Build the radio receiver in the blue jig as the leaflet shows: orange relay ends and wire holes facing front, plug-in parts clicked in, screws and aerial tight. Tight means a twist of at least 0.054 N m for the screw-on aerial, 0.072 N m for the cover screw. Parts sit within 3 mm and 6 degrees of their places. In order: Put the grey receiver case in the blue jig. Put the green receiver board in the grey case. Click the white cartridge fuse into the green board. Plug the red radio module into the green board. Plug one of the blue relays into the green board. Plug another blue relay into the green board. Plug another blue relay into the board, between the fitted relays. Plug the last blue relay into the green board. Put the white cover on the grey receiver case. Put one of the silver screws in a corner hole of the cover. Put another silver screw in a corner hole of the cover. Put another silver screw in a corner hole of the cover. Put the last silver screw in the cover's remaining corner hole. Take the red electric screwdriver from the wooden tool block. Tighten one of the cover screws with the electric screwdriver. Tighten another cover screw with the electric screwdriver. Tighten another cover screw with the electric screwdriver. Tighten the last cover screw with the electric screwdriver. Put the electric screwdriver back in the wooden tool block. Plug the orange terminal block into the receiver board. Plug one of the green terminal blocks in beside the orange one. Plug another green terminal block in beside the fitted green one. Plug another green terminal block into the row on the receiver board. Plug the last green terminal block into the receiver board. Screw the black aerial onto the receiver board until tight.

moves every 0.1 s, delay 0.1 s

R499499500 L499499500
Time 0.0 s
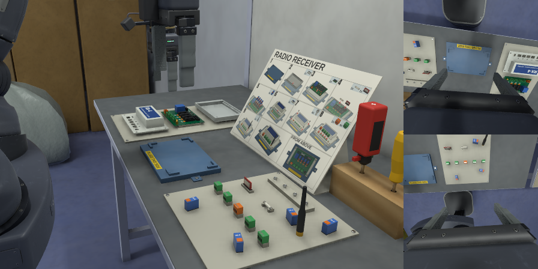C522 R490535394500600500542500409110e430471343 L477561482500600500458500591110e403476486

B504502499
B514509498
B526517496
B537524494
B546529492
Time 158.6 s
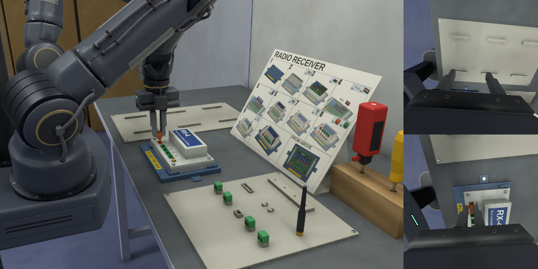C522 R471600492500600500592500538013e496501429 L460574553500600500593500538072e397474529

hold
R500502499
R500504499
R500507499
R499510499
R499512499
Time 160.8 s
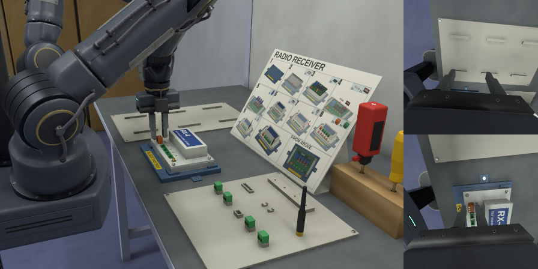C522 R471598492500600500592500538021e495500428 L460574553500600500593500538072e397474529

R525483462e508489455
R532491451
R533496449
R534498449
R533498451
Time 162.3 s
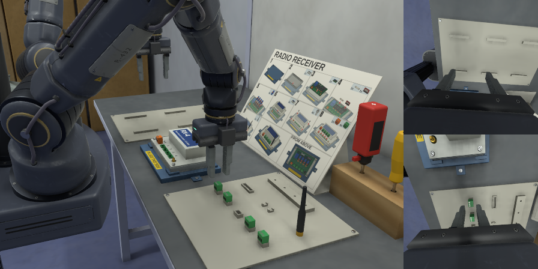C522 R511602435500600500592500538026e493495375 L460574553500600500593500538072e397474529

hold
hold
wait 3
R499499500
R499500501
hold
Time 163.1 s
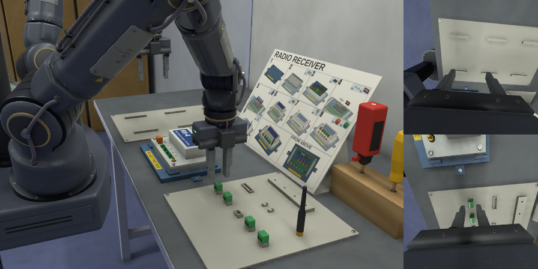C522 R511602435500600500592500538026e494495376 L460574553500600500593500538072e397474529

hold
R499499499
hold
R499503500
R499510500e508509501
R498515500
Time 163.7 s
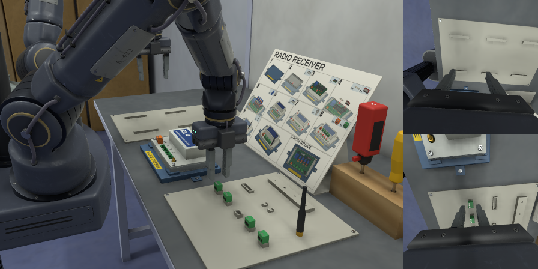C522 R511602435500600500592500538026e494496376 L460574553500600500593500538072e397474529

R498515499
R499511499
R499505500
hold
hold
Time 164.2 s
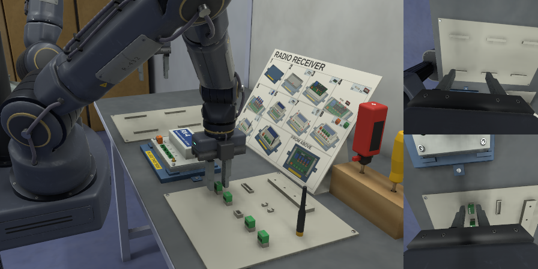C522 R510609436500600500592500538026e498499377 L460574553500600500593500538072e397474529

R499499499500500500474
hold
hold
hold
hold
hold
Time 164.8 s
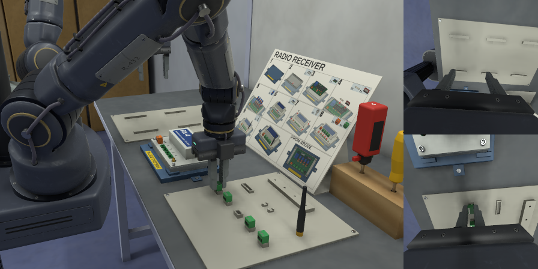C522 R510608436500600500592500538013e497499377 L460574553500600500593500538072e397474529

R499490500
R499472500
R499468499
R500481499
hold
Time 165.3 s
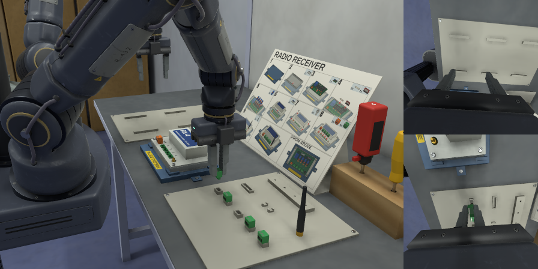C522 R510599435500600500592500538013e492494375 L460574553500600500593500538072e397474529

hold
hold
hold
R494488506
R488478515
R478478529
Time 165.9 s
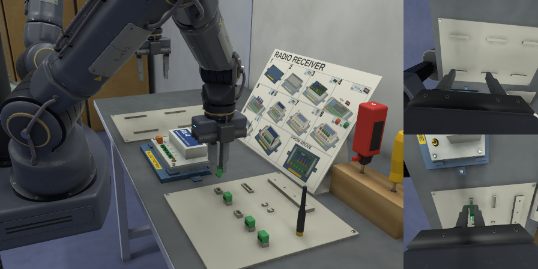C522 R509596437500600500592500538013e490492376 L460574553500600500593500538072e397474529

R469485541e507498526
R464492548e513503535
R463496549e514505541
R464498548e512505545
R464499548e509506548
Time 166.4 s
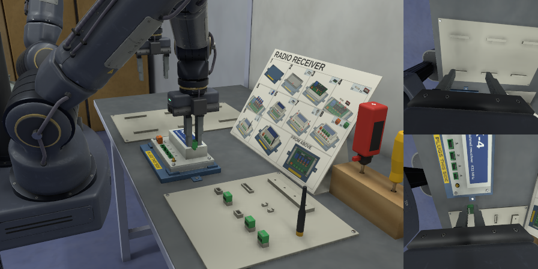C522 R494590457500600499592500538013e494492390 L460574553500600500593500538072e397474529

R462500550e505508552
R464502547e501509551
R471505538e500509543
R479510528
R489518514
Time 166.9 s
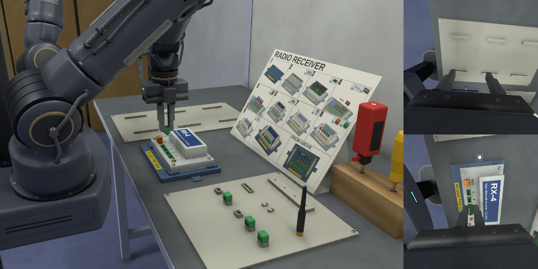C522 R476591482500600499592500538013e496496416 L460574553500600500593500538072e397474529

R496524503
R500517498
R500506498
hold
hold
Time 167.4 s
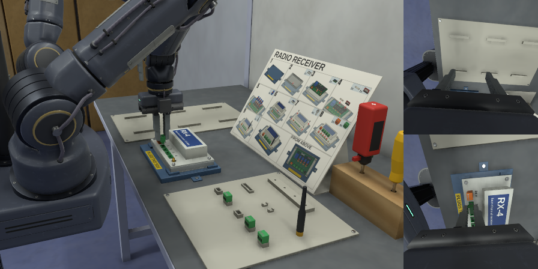C522 R473600485500600500592500538013e497500423 L460574553500600500593500538072e397474529

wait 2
R500501499
R500503499
R499507499
R499510499
R499512499
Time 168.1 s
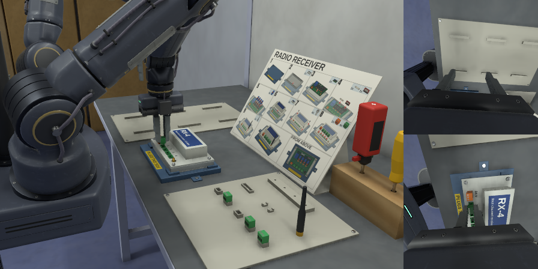C522 R474601485500600500592500538013e497500424 L460574553500600500593500538072e397474529

R500511499
R499510499
hold
hold
hold
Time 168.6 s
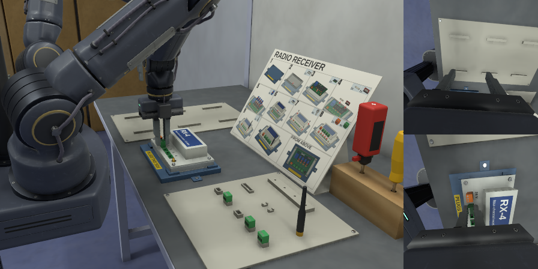C522 R474603485500600500592500538013e497501425 L460574553500600500593500538072e398474529

R499505499
R499501499500500500510
R499500499500500500508
hold
hold
R499496499
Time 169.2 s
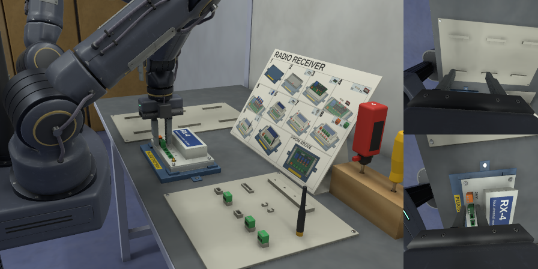C522 R473603485500600500592500538021e497501425 L460574553500600500593500538072e397474529

R500485499
R502475496500500500505e498490484
R514476478e501488467
R527484458e502487451
R534491447e500488442
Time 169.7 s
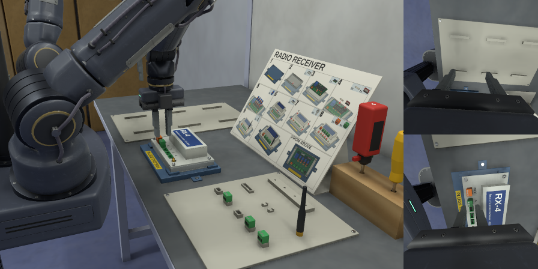C522 R476595482500600500592500538021e497497418 L460574553500600500593500538072e397474529

R535496446e497491444
R535498445e493492445
R535498446e488493448
R535499446e484494452
R535499446e483495457
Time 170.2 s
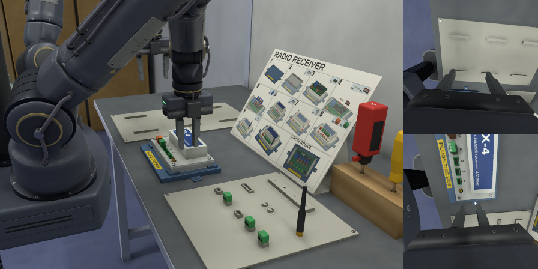C522 R496593452500600500592500538026e492491383 L460574553500600500593500538072e397474529

R536499445
R534501448
R527505459
R520510469
R510519483
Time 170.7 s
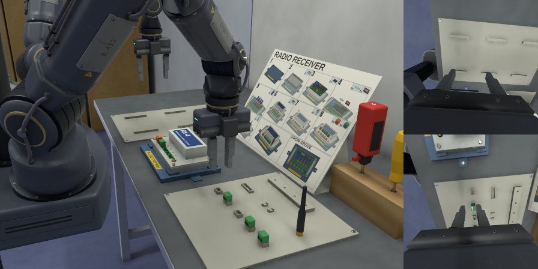C522 R514594427499600500592500538026e486491368 L460574553500600500593500538072e397474529

R503524495
R499517500
hold
hold
hold
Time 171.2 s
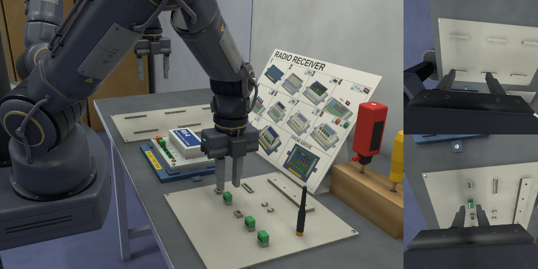C522 R515602424500600500592500538026e489494369 L460574553500600500593500538072e397474529

hold
R500508500
R499515500
R499517500e512512500
R499514499
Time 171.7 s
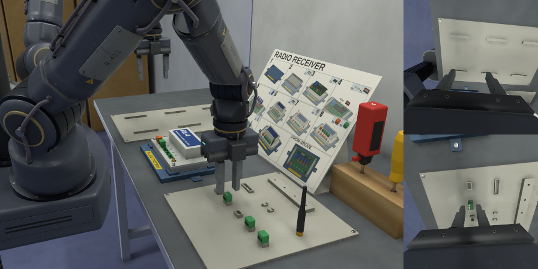C522 R515605424500600500592500538026e491496369 L460574553500600500593500538072e397474529

R499508500
hold
hold
R499499499500500500474
hold
hold
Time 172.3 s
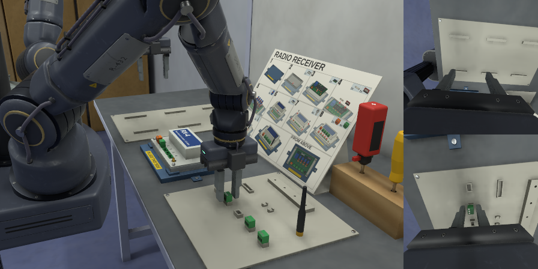C522 R515609424500600500592501538026e494498369 L460574553500600500593500538072e398474529

hold
hold
hold
R499497500
R500481500
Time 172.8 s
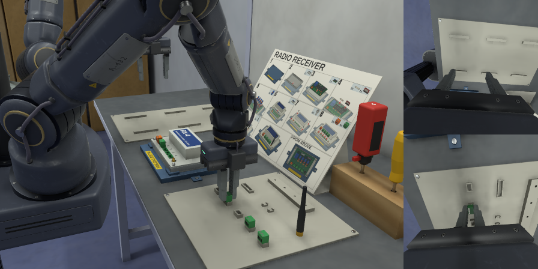C522 R515609424500600500592501538013e494498369 L460574553500600500593500538072e398474529

R500467500
R499473499
hold
hold
hold
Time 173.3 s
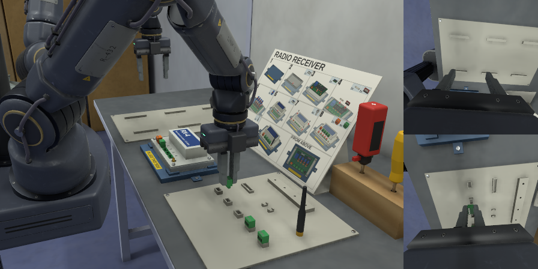C522 R515599424500600500592500538013e488493368 L460574553500600500593500538072e398474529

hold
R494487508
R487476518
R476476533
R467485546
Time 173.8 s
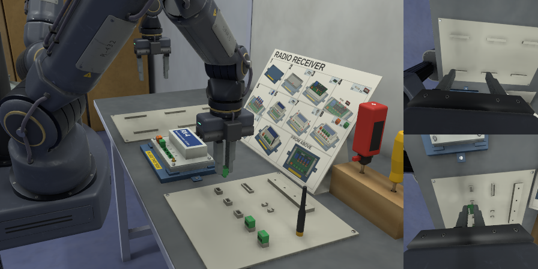C522 R510592431500600500592500538013e486489372 L460574553500600500593500538072e398474529

R462493553e515502532
R461497555e519506537
R460498555e518506543
R460498555e516506549
R460500555
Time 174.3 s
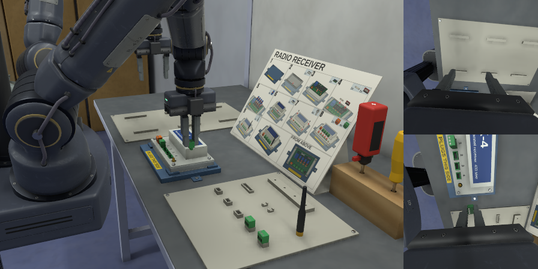C522 R492590457500600499592500538013e493491388 L460574553500600500593500538072e397474529

R462502552
R469505543
R478510530
R488519516
R496524504
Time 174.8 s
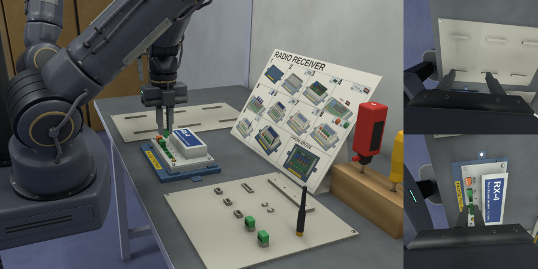C522 R476595480500600499592501538013e496496416 L460574553500600500593500538072e397474529

R500516499
R500505498
hold
hold
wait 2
R499502499e503504500
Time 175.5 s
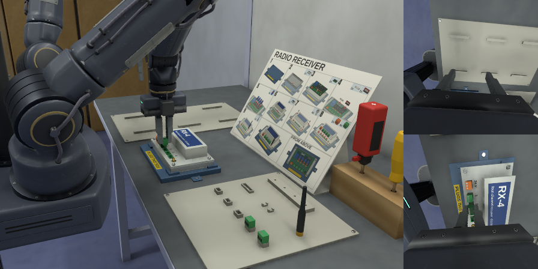C522 R476599480500600500592501538013e497498418 L460574553500600500593500538072e397474529

R499504499
R499508499
R500510499
R500512499
R499511499
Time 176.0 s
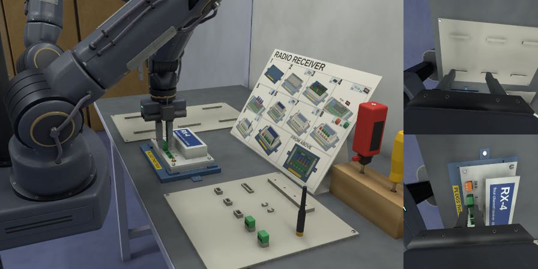C522 R476603480500600499592501538013e498500419 L460574553500600500593500538072e397474529

R499510499
hold
hold
hold
R499505499
R499501499500500500510
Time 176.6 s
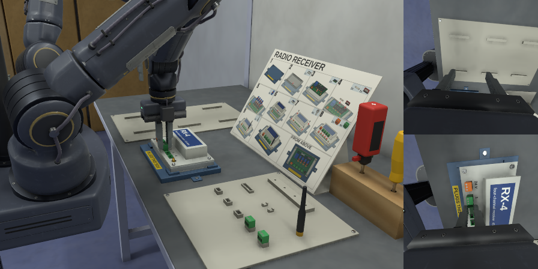C522 R476603480500600500592500538013e498500420 L460574553500600500593500538072e398474529

R499500499500500500508
hold
hold
hold
hold
R500497499
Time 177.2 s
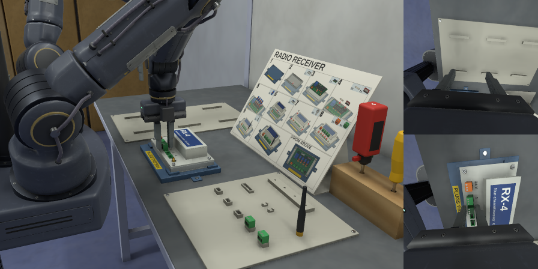C522 R476603480500600500592500538021e498500420 L460574553500600500593500538072e397474528

R500485499
R502474495501500500505
R513475477
R526484455e498488448
R534492444e497490440
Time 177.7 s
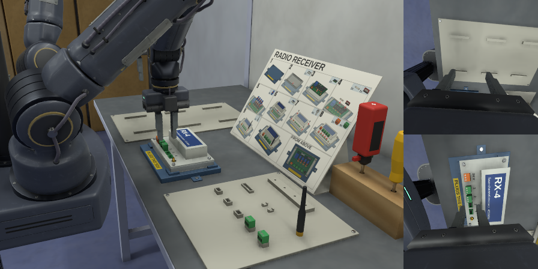C522 R481594471500600500592500538026e496494405 L460574553500600500593500538072e397474529

R535497441e491492442
R535498441e485492445
R534499441e481493450
R535499441e478493454
R535499440e477495460
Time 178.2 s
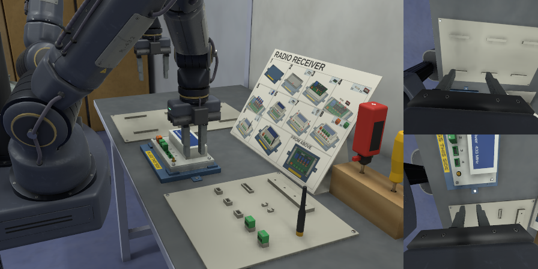C522 R498593443499600501592500538026e491490382 L460574553500600500593500538072e397474529

R536498441e477496465
R535498442e479498472
R535500441e482500476
R533501444e487503480
R527505454e495506484
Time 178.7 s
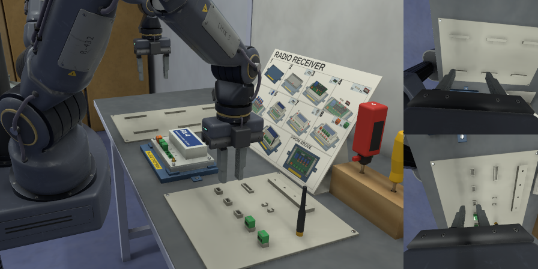C522 R519593410499600501592500538026e478489361 L460574553500600500593500538072e398474529

R519510467e502509489
R510519482e510512493
R503524494e514513497
R499517500e511509499
L499500500
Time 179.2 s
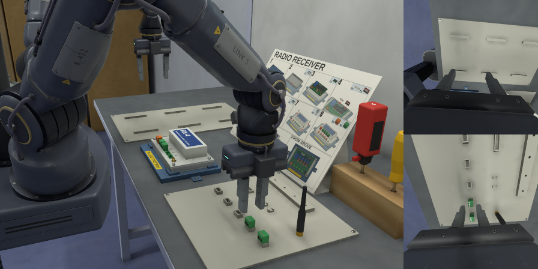C522 R525602401499600500592500538026e481494358 L461574553500600500593500538072e398474529

R499500500
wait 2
R499499500
R499500500
R498507501
R498514501
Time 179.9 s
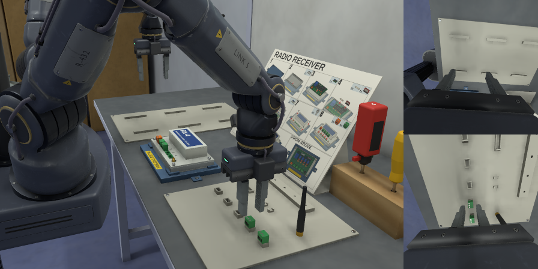C522 R525602401500600500592500538026e482495358 L460574553500600500593500538072e398474529

R499516501
R499513500
R499507500
hold
hold
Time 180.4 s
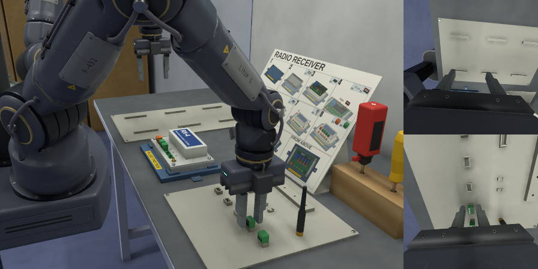C522 R525609401500600500592500538026e486498358 L460574553500600500593500538072e398474529

R499499500500500500474
hold
hold
hold
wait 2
R499496500
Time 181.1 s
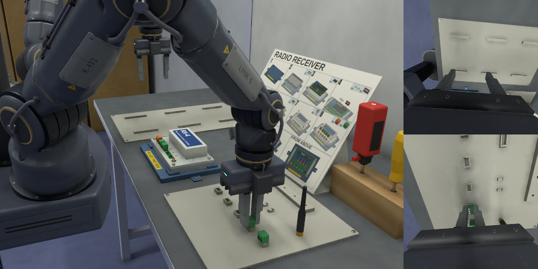C522 R525609401500600500592500538013e486498358 L460574553500600500593500538072e398474529

R499481500
R499467499
R499474499
R499489500
hold
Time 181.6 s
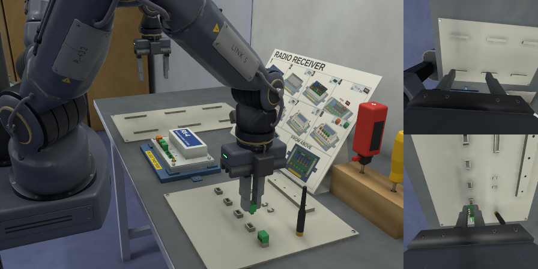C522 R525599401500600500592500538013e480492358 L460574553500600500593500538072e398474529

hold
hold
R495488506
R490478515
R480477531
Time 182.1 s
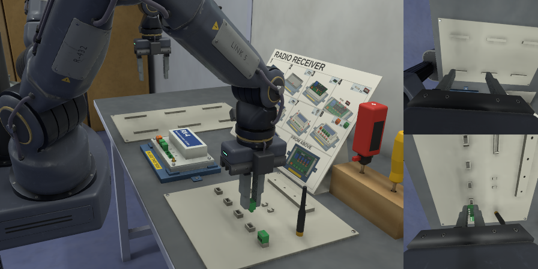C522 R524596403500600500592500538013e478489360 L461574553500600500593500538072e398474529

R472485543e500492514
R468492549e508497517
R467497551e514500520
R467499551e519502523
R466499552e521504527
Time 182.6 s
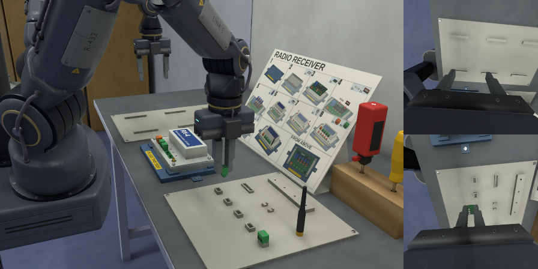C522 R509591426500600500592500538013e482487370 L460574553500600500593500538072e398474529

R467499552e522505532
R467499551e521506536
R468499550e520506540
R468499550e518507544
R468500550e515508548
